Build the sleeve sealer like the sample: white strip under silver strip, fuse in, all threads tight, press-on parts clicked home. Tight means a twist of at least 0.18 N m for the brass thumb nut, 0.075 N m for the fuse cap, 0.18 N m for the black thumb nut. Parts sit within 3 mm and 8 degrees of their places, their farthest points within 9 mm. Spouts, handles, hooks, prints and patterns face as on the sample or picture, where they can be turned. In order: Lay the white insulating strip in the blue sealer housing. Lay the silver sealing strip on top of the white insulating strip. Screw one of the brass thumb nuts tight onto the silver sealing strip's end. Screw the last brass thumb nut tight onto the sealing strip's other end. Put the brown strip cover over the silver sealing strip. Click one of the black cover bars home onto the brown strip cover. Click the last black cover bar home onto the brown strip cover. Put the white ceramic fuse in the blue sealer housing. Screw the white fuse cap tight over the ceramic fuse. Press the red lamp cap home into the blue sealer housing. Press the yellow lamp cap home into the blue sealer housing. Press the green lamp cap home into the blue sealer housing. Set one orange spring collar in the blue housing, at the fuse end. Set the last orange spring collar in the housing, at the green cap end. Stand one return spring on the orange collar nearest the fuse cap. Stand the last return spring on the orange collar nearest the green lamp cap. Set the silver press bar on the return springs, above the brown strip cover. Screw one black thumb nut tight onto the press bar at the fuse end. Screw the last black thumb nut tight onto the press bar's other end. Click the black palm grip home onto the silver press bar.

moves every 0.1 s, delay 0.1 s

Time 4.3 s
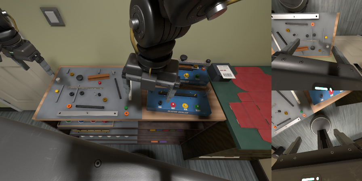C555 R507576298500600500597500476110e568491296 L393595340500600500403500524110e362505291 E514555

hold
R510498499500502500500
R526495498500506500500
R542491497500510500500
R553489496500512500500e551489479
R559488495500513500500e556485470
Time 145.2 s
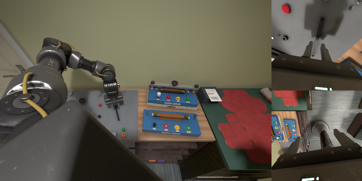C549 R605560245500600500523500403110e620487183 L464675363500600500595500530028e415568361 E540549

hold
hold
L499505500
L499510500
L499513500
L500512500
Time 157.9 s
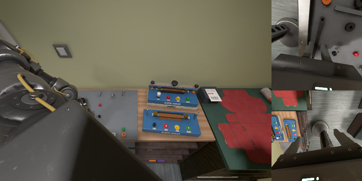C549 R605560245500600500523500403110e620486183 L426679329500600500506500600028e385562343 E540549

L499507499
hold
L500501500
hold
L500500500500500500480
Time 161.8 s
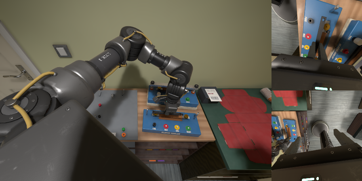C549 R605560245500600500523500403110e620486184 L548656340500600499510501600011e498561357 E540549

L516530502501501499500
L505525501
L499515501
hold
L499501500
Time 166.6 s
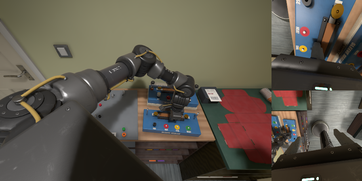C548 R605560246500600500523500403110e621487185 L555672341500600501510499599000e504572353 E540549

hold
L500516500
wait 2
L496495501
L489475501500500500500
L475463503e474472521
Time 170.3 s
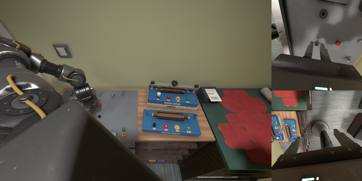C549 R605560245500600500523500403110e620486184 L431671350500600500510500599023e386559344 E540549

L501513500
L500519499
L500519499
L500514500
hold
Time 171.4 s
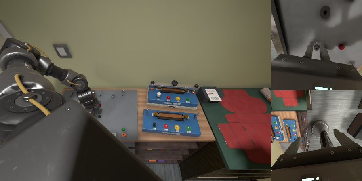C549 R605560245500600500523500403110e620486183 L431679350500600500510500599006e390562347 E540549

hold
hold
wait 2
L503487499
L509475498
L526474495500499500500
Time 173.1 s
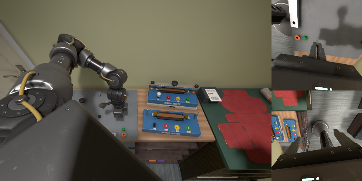C549 R605560245500600500523500403110e620486184 L482664340501600500505500600005e438567368 E540549

L554492489500498500500
L554492489e562495501
L554491489500498500500
L554491489
L554492489500498500500
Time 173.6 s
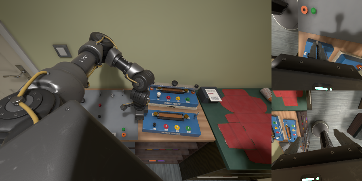C549 R605560245500600500523500403110e620486184 L512660334500600500502500600005e468565368 E540549

L548496491
L540501492
L524510495
L510516498
L501513500
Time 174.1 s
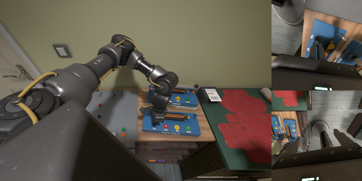C549 R605560245500600500523500403110e619486184 L528661331500600500500500600005e484568363 E540549

L499506500
hold
hold
L500500500500499500500
hold
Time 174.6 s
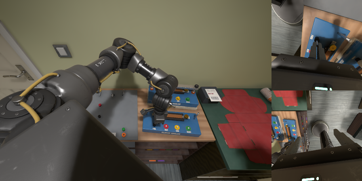C549 R605560245500600500523500403110e620486184 L528663331500600500500500600005e484569363 E540549

hold
L499501500
L499503500
L499505500
L500505500
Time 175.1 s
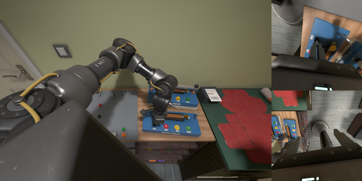C549 R605560245500600500523500403110e620486183 L528664331500600500500500600005e484570363 E540549

L500505500
L500505499
L500506499
L500506500
L500505500
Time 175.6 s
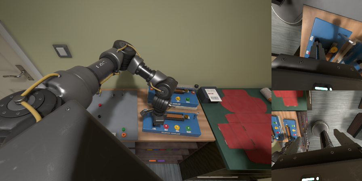C549 R605560245500600500523500403110e620486184 L528667331500600500500500600005e484572362 E540549

L500505500
L500505500
L499506500
L499504500
hold
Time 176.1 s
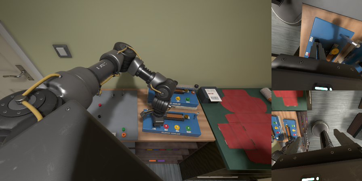C549 R605560245500600500523500403110e620486184 L528670331500600500500500600005e483574362 E540549

L500500500
hold
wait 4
L500500500500500500510
L500500500500500500509
hold
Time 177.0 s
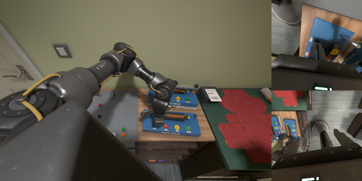C549 R605560245500600500523500403110e620486184 L528670331500600500500500600005e484574362 E540549

hold
L498491500
L497476501
L489463504e494463509
L476459507500499500500e481458513
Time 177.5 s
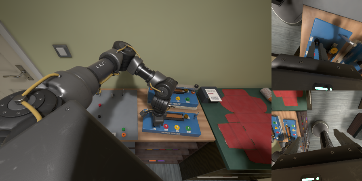C549 R605560245500600500523500403110e620486183 L527664331500600500500500600014e482567364 E540549

L461464511500499500527e463466515
L450476513e450479514
L445489515499499501500
L444500516
L444505516500499500500
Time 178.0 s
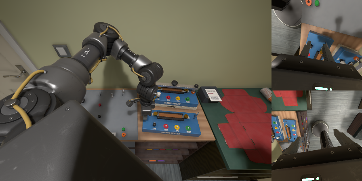C549 R605560245500600500523500403110e620486183 L503651338500600500498500600041e459557370 E540549

L443507516500499500500
L443507515
L443507515500499501500
L443506516e435499484
L443507516500499500500e434496479
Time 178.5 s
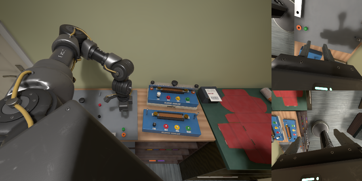C549 R605560245500600500523500403110e620486183 L477654345500600499497501600041e424558366 E540549

L444507516
L444507516501499500500
L444506516
L444507516500498500500
L444507515
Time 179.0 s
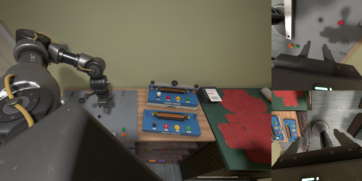C549 R605560245500600500523500403110e620486183 L449658353500600500495500600041e394557351 E540549

L444506515
L443506516501499501500
L445507516
L444507516
L444507516500499500500
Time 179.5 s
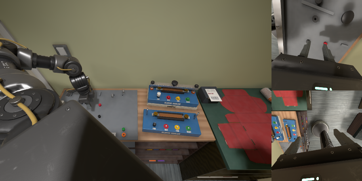C549 R605560245500600500523500403110e620486183 L420661361500600500493500600041e377555335 E540549

L443506516e485499478
L444506516500499500500
L445507516
L444507515500499501500
L445507515501499501500
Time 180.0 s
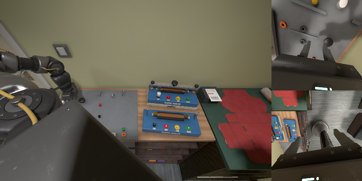C549 R605560245500600500523500403110e620486183 L389665370500600499491501600041e372554328 E540549

L444506516501499500500
L446507515501499500500
L452508514
L464512511500499501500
L479516507
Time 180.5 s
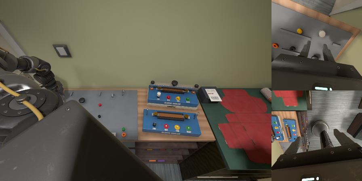C549 R605560245500600500523500403110e620486183 L366668377501600500490500600041e376556333 E540549

L491515503
L498508500
hold
hold
hold
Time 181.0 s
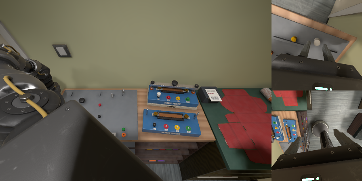C549 R605560245500600500523500403110e620486183 L362673378500600500489500599041e379557336 E540549

L501507501
L502513502
L501515502
L500514501
L500512500
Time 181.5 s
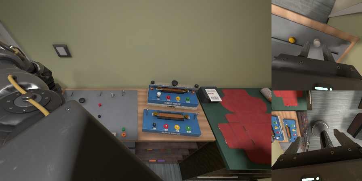C549 R605560245500600500523500403110e620486183 L362678378500600500489500599041e382560340 E540549

L500511499e506510504
L500508499e502508500
L500505499
hold
L500500501
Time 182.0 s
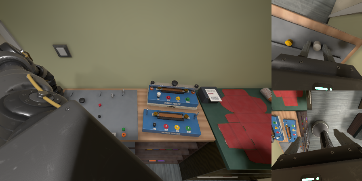C549 R605560245500600500523500403110e620486183 L362682378500600500489500599041e384564341 E540549

L500500500500500500478
hold
hold
hold
hold
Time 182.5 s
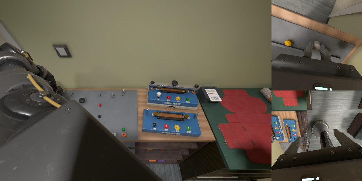C549 R605560245500600500523500403110e620486183 L362682379500600500489500599024e384564341 E540549

L500500500500500500493
hold
L500500500500500500504
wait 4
L504486499
L510474497
L526473491
L543481486
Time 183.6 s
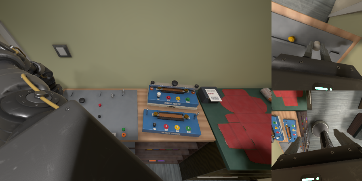C549 R605560245500600500523500403110e620486183 L369674376500600500489500599025e379557337 E540549

L553487484499501500500
L555490485
L556492485500501500500
L555494484500501499500
L554495484500502499500
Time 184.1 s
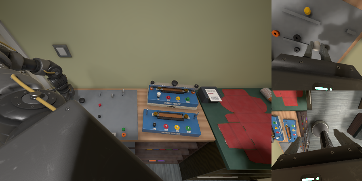C549 R605560245500600500523500403110e620486183 L396670368500600500491500600025e376553333 E540549

L555494484
L555494484
L556494484499501500500
L555495484
L555494485
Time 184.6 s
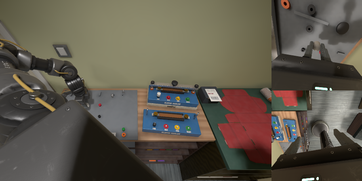C549 R605560245500600500523500403110e620486184 L422667361500600500493500600025e382556340 E540549

L554494484500501500500
L555494484e530512527
L555494484500501500500
L555494485500501500500
L555495484499501500500
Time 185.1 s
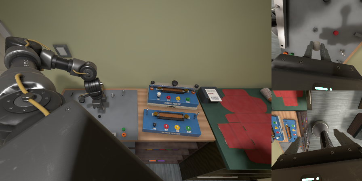C549 R605560245500600500523500403110e620486184 L449664353500600500494500600024e397563353 E540549

L556494484
L555494483500501500500
L555494484500502500500
L555494484e561507521
L554494484e566499518
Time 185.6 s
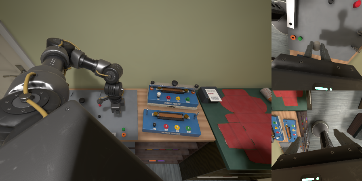C549 R605560245500600500523500403110e620486183 L477661345500600500497500600024e425569365 E540549

L555494483500501500500e570490516
L554494484e570489510
L555494484500501500500e568490505
L555494484e569487499
L555494484500501499500e565489494
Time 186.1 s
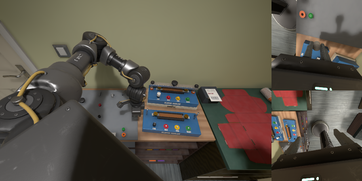C549 R605560245500600500523500403110e620486183 L504658337499600500498500600024e460564369 E540549

L554495484500501499500e558492491
L550499485e551499488
L542503488500501500500e541504488
L525512493
L510518497
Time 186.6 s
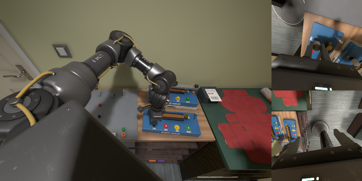C549 R605560245500600500523500403110e619486184 L526659331499600500500500600024e483564364 E540549

L501514500
hold
hold
hold
hold
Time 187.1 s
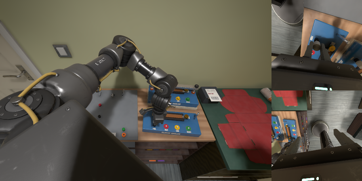C549 R605560245500600500523500403110e620486183 L527663331500600500500500600024e484567363 E540549

L500501500
L500504500
L500506500
L500506500
L500505500
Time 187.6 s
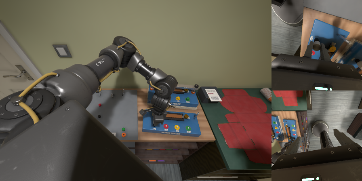C549 R605560245500600500523500403110e620486183 L527665331500600500500500600024e484568363 E540549

L500506499
L500506499
L499506500
L499505501
L499505500
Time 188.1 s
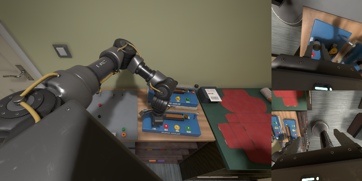C549 R605560245500600500523500403110e620486184 L527667331500600500500500600024e484570363 E540549

L500504500
hold
L500500500
hold
hold
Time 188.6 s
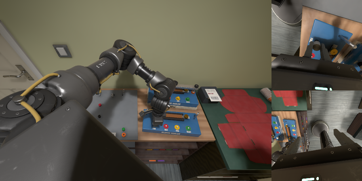C549 R605560245500600500523500403110e620486184 L527668331500600500500500600024e484571362 E540549

hold
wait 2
L500500500500523500500
L500500500500546500500
L500500500500558500500e506489500
L500500499500559500500
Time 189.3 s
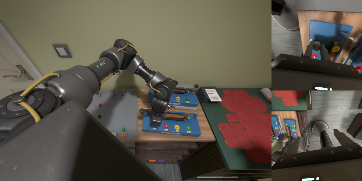C549 R605560245500600500523500403110e620486184 L527668331500600500539500592024e485569362 E540549

L500500499500560500500
L500500499500560500500
L500500499500561500500e507489499
L500500499500561500500
L499499499500560500500
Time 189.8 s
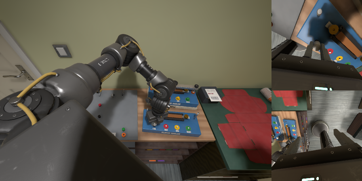C549 R605560245500600500523500403110e620486183 L527668331500600500599500513025e488564362 E540549

L499499499500560500500e507490498
L499499499500560500500
L499499499500560500500e503496499
L499499499500560500500
L499499499500561500500e500499500
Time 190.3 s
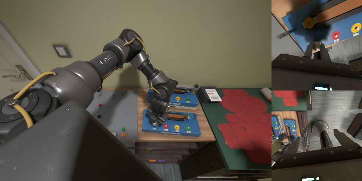C549 R605560245500600500523500403110e619486183 L527668331500600500561500421024e490560361 E540549

L498499499500561500500e499501500
L498499499500560500500
L498499499500559501500e500500500
L498499500500560501500e499503500
L498499500500561500500
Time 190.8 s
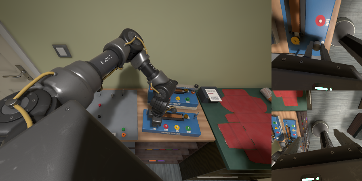C549 R605560245500600500523500403110e619486183 L527668330500600500462500407025e490561361 E540549

L498499500500560500500e498500501
L498499500500561501500
L499499500500559501500
L499499500500556500500
L499499501500549500500
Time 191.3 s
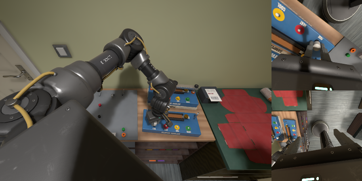C549 R605560245500600500523500403110e620486184 L527668330500600500400500495024e491559361 E540549

L499499501500532501500
hold
hold
L499499501500500500500
hold
hold
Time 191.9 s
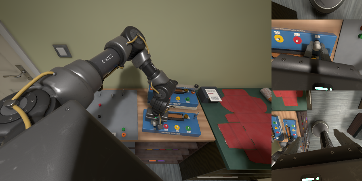C549 R605560245500600500523500403110e620486184 L527668330500600500403500523024e492558361 E540549

L500500500
hold
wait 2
L500500500500500500510
hold
hold
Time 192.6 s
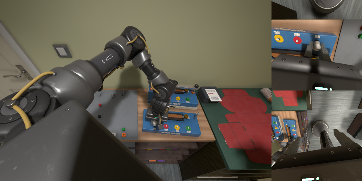C549 R605560245500600500523500403110e620486184 L527668330500600500403500523034e493558361 E540549

hold
L499500500500491500500
L499499500500470500500
L500499500500451500500
L500499500500442500500
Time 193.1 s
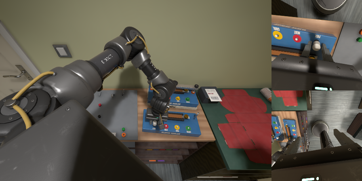C549 R605560245500600500523500403110e620486184 L527668331500600500401500488034e491560361 E540549

L500500500500440500500
L500500500500440500500e495509501
L500500500500440500500
L500500500500440500500
L500500500500440500500
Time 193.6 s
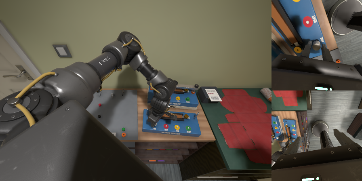C549 R605560245500600500523500403110e620486183 L527668331500600500452500413034e487565362 E540549

L499500500500440500500
L500500500500440500500e496508500
L500500500500440500500
L500500500500439501500
L499500499500439501500
